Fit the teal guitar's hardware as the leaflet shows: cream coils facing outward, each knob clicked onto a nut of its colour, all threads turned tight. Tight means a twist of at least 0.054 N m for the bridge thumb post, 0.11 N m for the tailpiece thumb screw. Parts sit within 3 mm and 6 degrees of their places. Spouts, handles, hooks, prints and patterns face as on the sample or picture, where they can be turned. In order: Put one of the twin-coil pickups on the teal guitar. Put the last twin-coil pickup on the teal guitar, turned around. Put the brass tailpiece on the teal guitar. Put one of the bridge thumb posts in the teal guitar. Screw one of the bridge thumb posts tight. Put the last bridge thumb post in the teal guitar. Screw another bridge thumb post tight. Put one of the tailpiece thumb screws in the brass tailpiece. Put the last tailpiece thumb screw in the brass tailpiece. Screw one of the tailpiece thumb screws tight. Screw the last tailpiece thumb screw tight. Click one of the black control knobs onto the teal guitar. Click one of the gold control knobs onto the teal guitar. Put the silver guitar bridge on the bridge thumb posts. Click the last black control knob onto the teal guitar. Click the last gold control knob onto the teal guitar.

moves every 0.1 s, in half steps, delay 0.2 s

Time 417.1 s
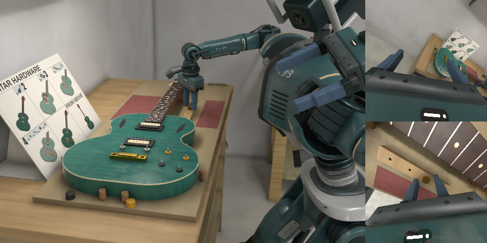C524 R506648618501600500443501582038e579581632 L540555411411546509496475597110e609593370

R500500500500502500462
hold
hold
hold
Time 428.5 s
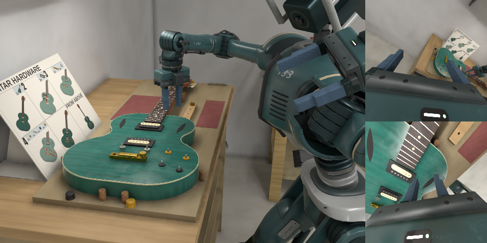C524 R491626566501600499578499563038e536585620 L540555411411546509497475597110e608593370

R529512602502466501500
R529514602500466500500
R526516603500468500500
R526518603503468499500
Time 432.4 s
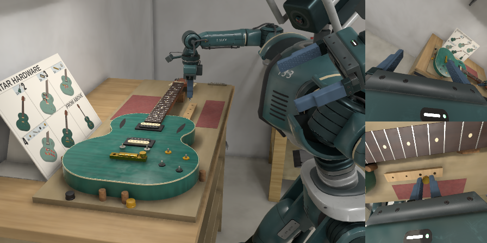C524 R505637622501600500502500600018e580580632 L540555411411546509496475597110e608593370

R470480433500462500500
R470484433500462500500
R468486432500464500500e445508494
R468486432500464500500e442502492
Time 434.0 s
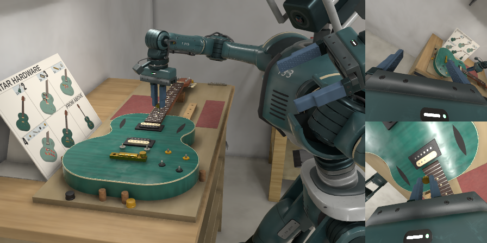C524 R479625563501600500412501548018e530587616 L540555411411546509496475597110e608593370

R470496433500464500500e453486451
R470494433500464500500e455476450
R470496433499464502500e456478448
R470498433499464502500e460488444
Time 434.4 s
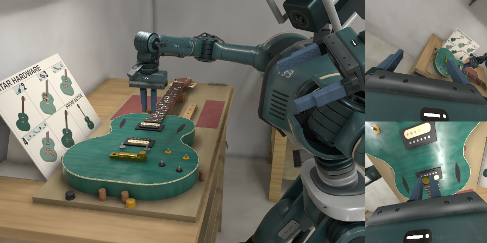C524 R471624546501600500402501517018e518585605 L540555411411546509496475597110e608593370

R470498433500462500500
R468498432500462500500
R470500433499464502500
R470502433499464502500
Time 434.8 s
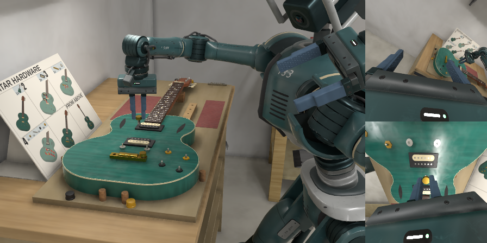C524 R465624531501600500401501489018e509582593 L540555411411546509496475597110e608593370

R470504433500464500500
R470506433500464500500
R470510433499464502500
R471514435499464502500
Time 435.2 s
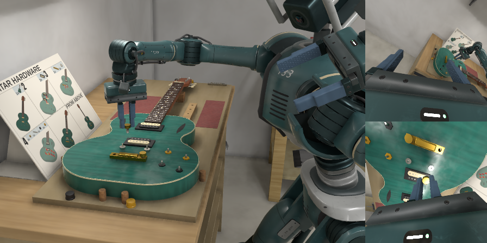C524 R459624518501600500406501465018e503581578 L540555411411546509496475597110e608593370

R475520446500470500500
R481524460500478500500
R491522478499488502500
R496518494
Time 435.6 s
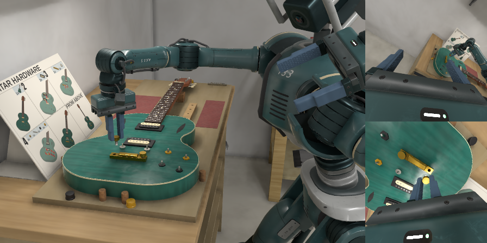C524 R452628503501600500420501440018e500581562 L540555411411546509496475597110e608593370

hold
R499504502
hold
hold
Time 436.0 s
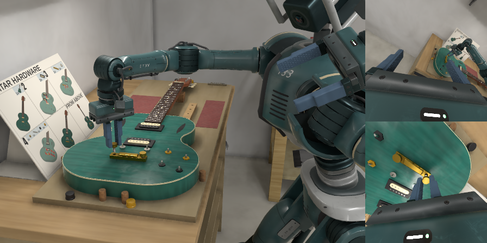C524 R452631502501600500422500438018e499583559 L540555411411546509496475597110e608593370

hold
R500504500501500498500
R498508499
R499512497
R500512500
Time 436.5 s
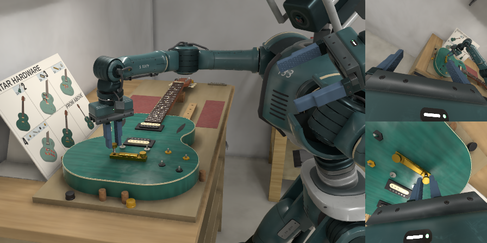C524 R451632502501600500422501438018e499583559 L540555411411546509496475597110e608593370

R500508500
hold
hold
hold
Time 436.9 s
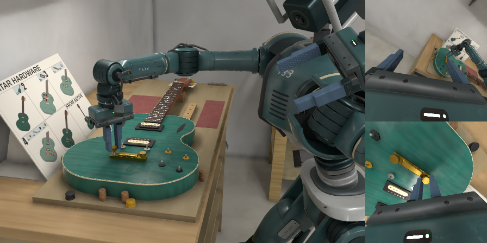C524 R451634502501600500422501438018e499584559 L540555411411546509496475597110e608593370

R502504501
R504510502
R502512501
R500510500
R500506500
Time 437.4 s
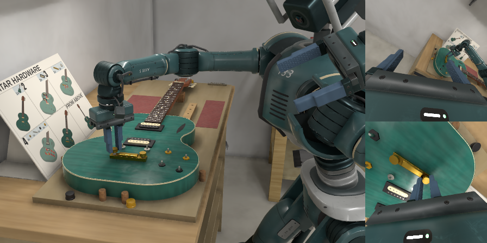C524 R452635502501600500422501438018e499584559 L540555411411546509496475597110e608593370

hold
hold
R500504500502516501500
R500504500502536501500
R500504500500564500500
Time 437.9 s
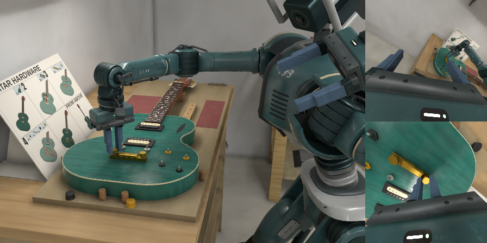C524 R452636502501600500422501438018e499585559 L540555411411546509496475597110e608593370

R500504500500590500500
R500504500500602500500
R500504500500604500500
R500504500500604500500
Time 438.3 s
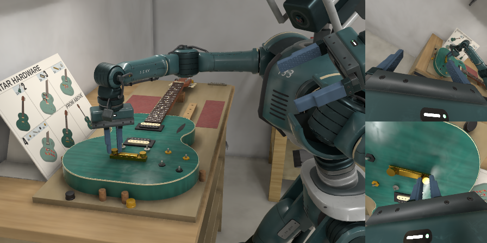C524 R452636502501600501402501479018e499585559 L540555411411546509496475597110e608593370

R500504500500604500500
R500504500500604500500
R500504500500604500500
R500504500502604501500
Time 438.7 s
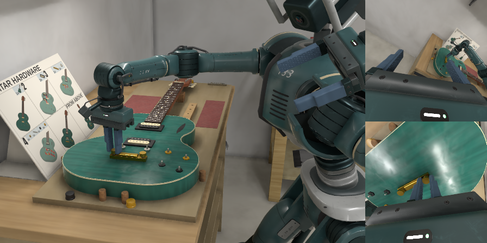C524 R452636502501600500415501553018e499586559 L540555411411546509496475597110e608593370

R500504500502604501500
R500504500500606500500
R500504500500606500500
R500504500502604501500
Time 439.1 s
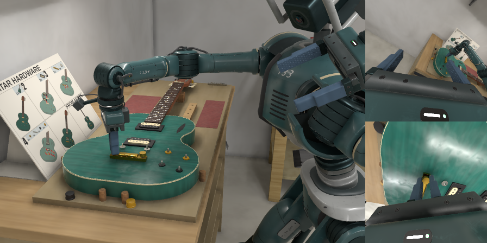C524 R452636502501600501477500597018e500586559 L540555411411546509496475597110e608593370

R500504500502604501500
R500504500500604500500
R500504500500604500500e501512498
R500504500500604500500
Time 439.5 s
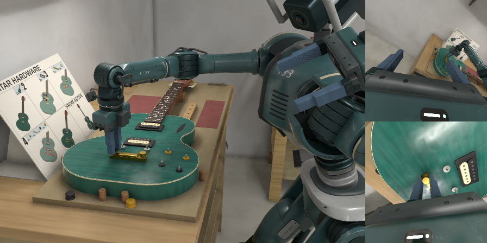C524 R452636502501600501553499585018e500587559 L540555411411546509496475597110e608593370

R500504500500606500500
R500504500500606500500
R500504500500600500500
R500502500502576501500
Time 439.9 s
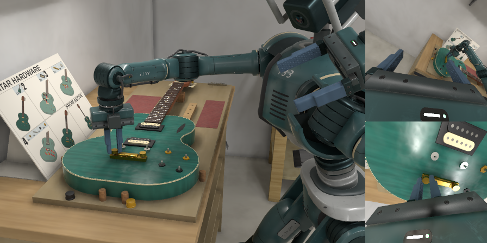C524 R452636502501600500597499523018e500589558 L540555411411546509496475597110e608593370

R500502500502550501500
R500502500500524500500
R500502500500508500500
hold
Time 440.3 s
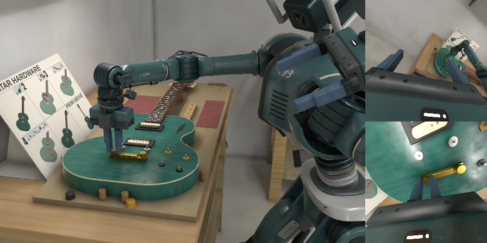C524 R452636502501600501594499467018e500589558 L540555411411546509496475597110e608593370

hold
R500498500500484500510
R500496500499464502506
R500496500499432502500
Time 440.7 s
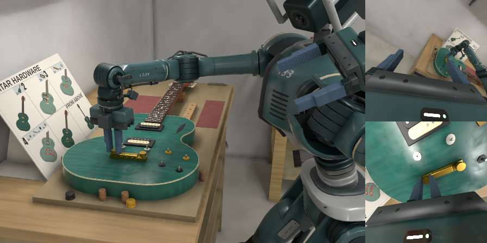C524 R452636502501600501593499463018e500590558 L540555411411546509496475597110e608593370

R500498500500406500500
R500500500500394500500
R500500500500390500500
R500500500500390500500
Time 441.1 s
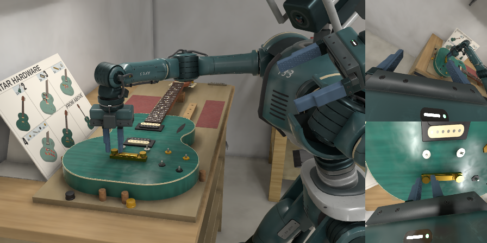C524 R452636502501600500599499510024e500588559 L540555411411546509496475597110e608593370

R498500499500392500500
R498500499500392500500
R500500500500390500500
R500500500500390500500
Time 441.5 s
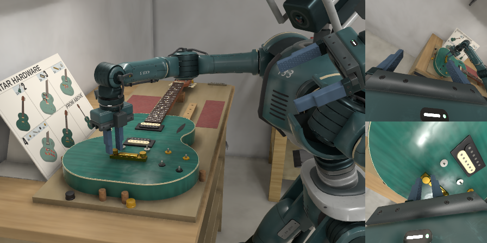C524 R452636502501600500560500580024e500587559 L540555411411546509496475597110e608593370

R500500500500390500500
R500500500500392500500
R500500500500392500500
R500500500500390500500
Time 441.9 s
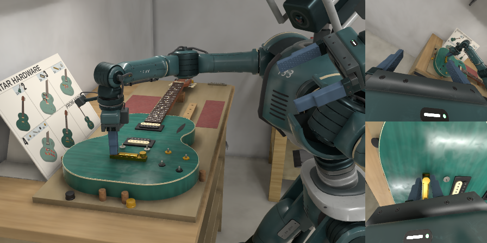C524 R452636502501600500481500598024e500586559 L540555411411546509496475597110e608593370

R500500500500390500500
R500498500500390500500
R500498500500392500500
R500500500500392500500
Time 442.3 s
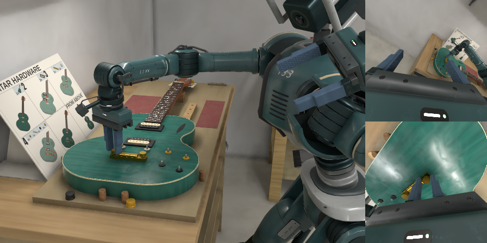C524 R452636502501600500415501553024e499585559 L540555411411546509496475597110e608593370

R500502500500390500500
R500500500500390500500
R500500500500392500500
R500500500500392500500
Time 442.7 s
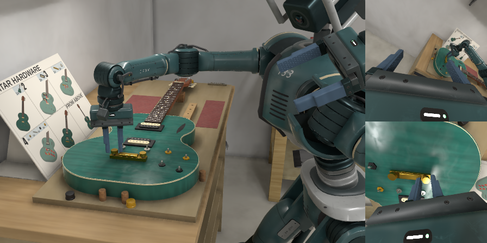C524 R452636502501600500401501483024e499584559 L540555411411546509496475597110e608593370

R500500500500390500500
R500500500500390500500
R500500500500390500500
R500500500500390500500
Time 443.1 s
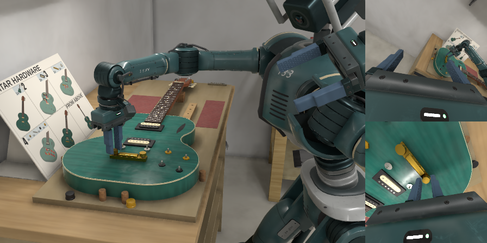C524 R452636502501600500455500411024e499584559 L540555411411546509496475597110e608593370

R500500500500394500500
R500500500500412500500
R500500500500436500486
R500500500502466501500
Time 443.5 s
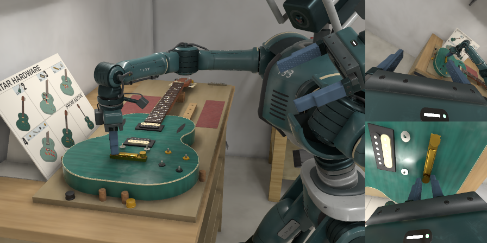C524 R452636502501600500525500403024e499583560 L540555411411546509496475597110e608593370

R500500500502494501500
R500500500500516500500
R500500500500536500500
R500500500500568500500
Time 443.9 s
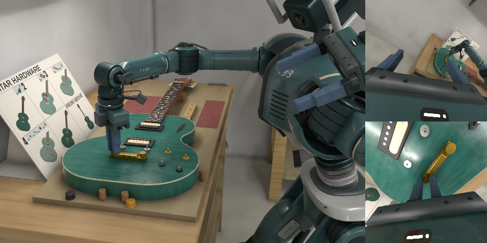C524 R452636502501600500560500420018e499583559 L540555411411546509496475597110e608593370

R500500500500594500500
R500500500500606500500
R501500498500610500500
R501500498500610500500e501510498
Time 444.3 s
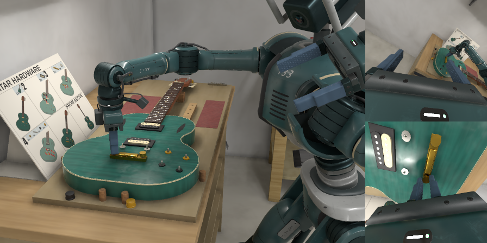C524 R452636502501600500526500403018e499583559 L540555411411546509496475597110e608593370

R501500498500608500500
R501500498500608500500
R501500498499610502500
R501500498499610502500
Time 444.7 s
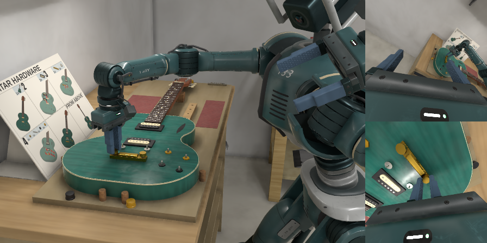C524 R452636502501600501439501421018e499584559 L540555411411546509496475597110e608593370

R501500498498608499500
R501500498498608499500
R501500498500610500500
R499500497500610500500
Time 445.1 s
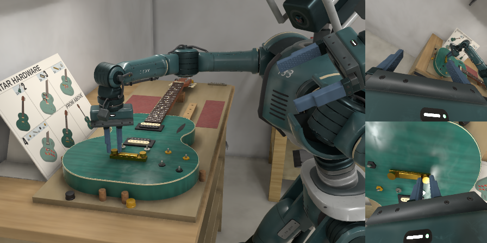C524 R452636502501600500400501492018e499585559 L540555411411546509496475597110e608593370

R499500497499608502500
R499500497499608502500
R498500499500610500500
R498500499500610500500
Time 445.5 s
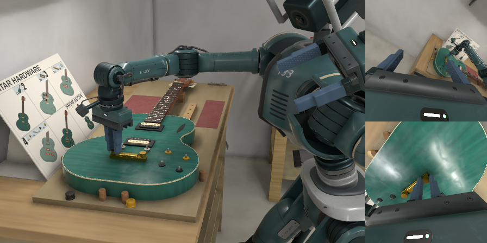C524 R452636502501600501420501560018e500585559 L540555411411546509496475597110e608593370

R498500499499610502500
R498500499499610502500
R498500499500608500500
R498500499500608500500e503514499
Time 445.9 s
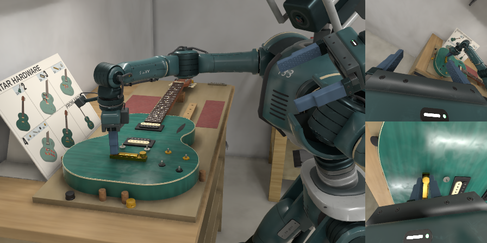C524 R452636502501600500500500600018e500586559 L540555411411546509496475597110e608593370

R500500500499610502500
R500500500500610500500
R500500500500610500500
R500500500500608500500
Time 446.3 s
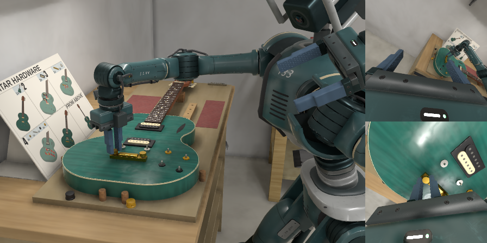C524 R452636502501600500574499568018e500588559 L540555411411546509496475597110e608593370

R500500500500606500500
R500500500500588500500
R500500500500566500500
R500500500500536500500
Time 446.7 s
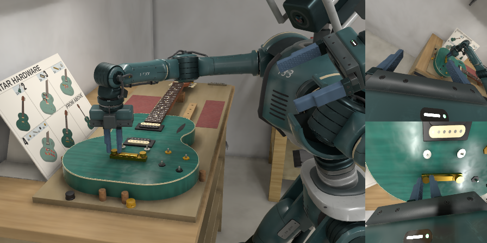C524 R452636502501600500600499503018e500589558 L540555411411546509496475597110e608593370

R500500500500512500500
hold
hold
R500500500500484500510
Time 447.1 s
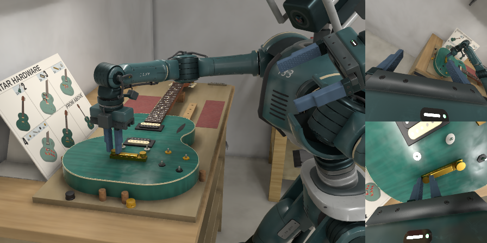C524 R452636502501600500593499463018e500590558 L540555411411546509496475597110e608593370

R500500500500464500506
R500500500500432500500
R500500500500406500500
R500500500500394500500
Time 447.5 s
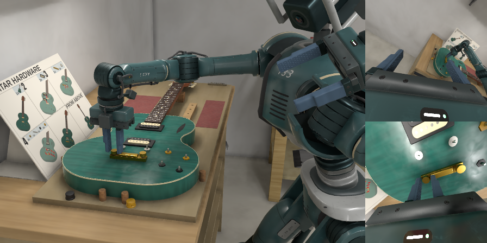C524 R452636502501600500597499475023e500590558 L540555411411546509496475597110e608593370

R500500500500390500500
R500500500500390500500
R500500500500392500500
R500500500500392500500
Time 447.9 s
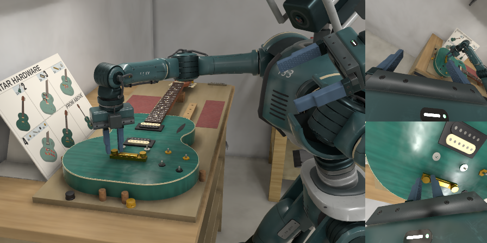C524 R452636501501600500587499549024e500588559 L540555411411546509496475597110e608593370

R499500502500390500500
R499500502500390500500
R500500500500390500500
R500500500500390500500
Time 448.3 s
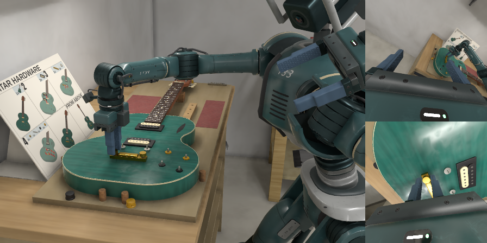C524 R452636502501600500523499597024e500587559 L540555411411546509496475597110e608593370

R500500500500390500500
R500500500500390500500
R501500498500392500500
R500500500500392500500
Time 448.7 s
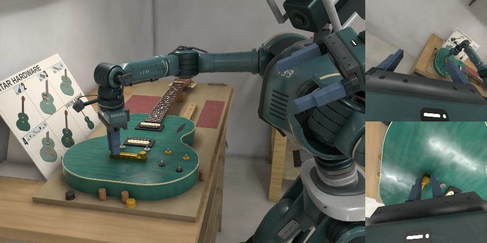C524 R452636502501600500453500588024e500586559 L540555411411546509496475597110e608593370

R500498500500390500500
R500498500500390500500
R500500500500390500500
R500500500500390500500
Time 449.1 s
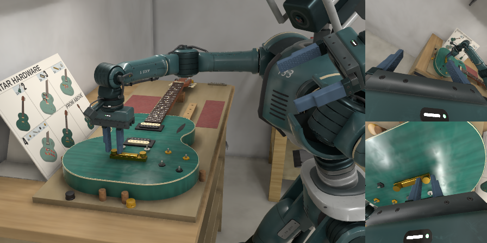C524 R452636502501600500401501515024e499585559 L540555411411546509496475597110e608593370

R500500500500390500500
R500500500500390500500
R500500500500392500500
R500500500500392500500
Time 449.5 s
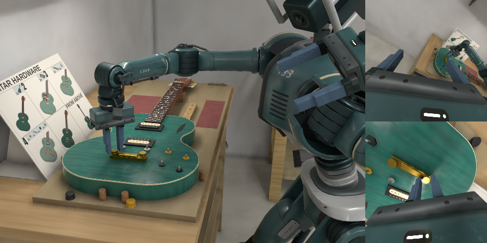C524 R452636502501600500423501437024e500584560 L540555411411546509496475597110e608593370

R500500500501390498500
R500500500501390498500
R501500498500394500500
R500500500499412502500
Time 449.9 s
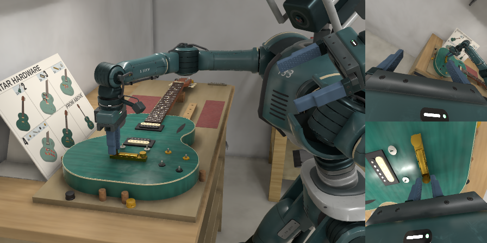C524 R452636502501600500494500400024e499583560 L540555411411546509496475597110e608593370

R500500500500434500485
R500500500502466501500
R498500499502494501500
R500500500500516500500
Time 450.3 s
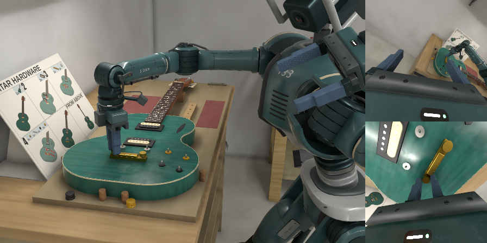C524 R452636502501600500557499418024e499583560 L540555411411546509496475597110e608593370

R500500500500536500500
R500500500500568500500
R501500498500594500500
R501500498500606500500
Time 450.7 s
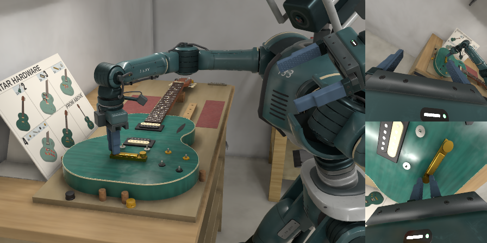C524 R452636502501600500549500413017e499583559 L540555411411546509496475597110e608593370

R501500498500608500500
R500500500499610502500
R500500500499610502500e498508499
R500500500500610500500
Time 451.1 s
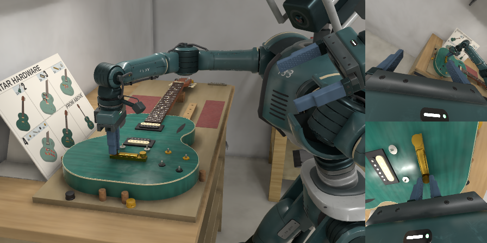C524 R452636502501600501476501403017e499583559 L540555411411546509496475597110e608593370

R499500497498608499500
R501500498498608499500
R500500500500610500500
R500500500500610500500
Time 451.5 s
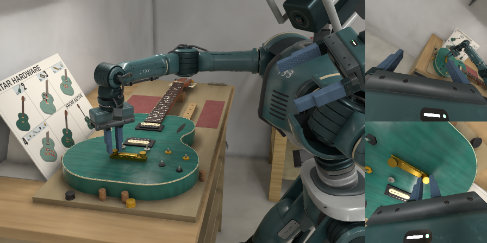C524 R452636502501600500412501452017e499585559 L540555411411546509496475597110e608593370

R500500500500608500500
R500500500500608500500
R500500500500610500500
R500500500500610500500
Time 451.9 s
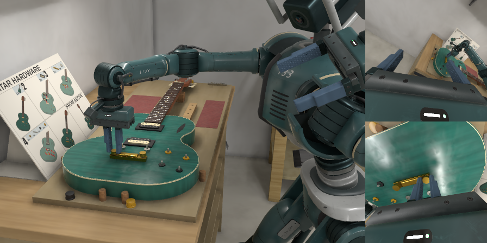C524 R452636502501600500405501532017e499585559 L540555411411546509496475597110e608593370

R500500500500610500500
R500500500500610500500e502510501
R500500500500608500500
R500500500500608500500
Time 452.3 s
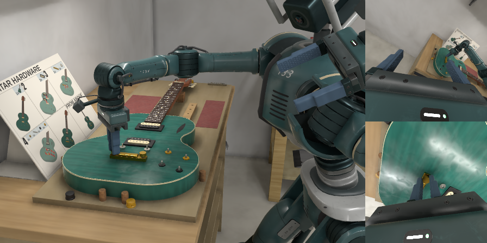C524 R452636502501600500460500592017e500586559 L540555411411546509496475597110e608593370

R500500500500610500500
R500500500500610500500
R500500500500608500500
R500500500500608500500
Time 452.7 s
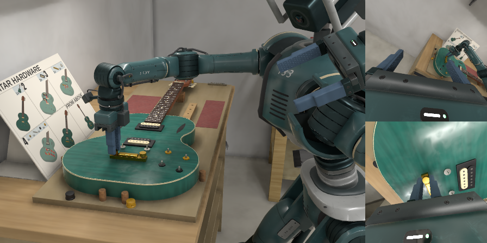C524 R452636502501600500530500595017e500587559 L540555411411546509496475597110e608593370

R500500500500610500500
R500500500500610500500
R500500500500606500500
R500500500500588500500
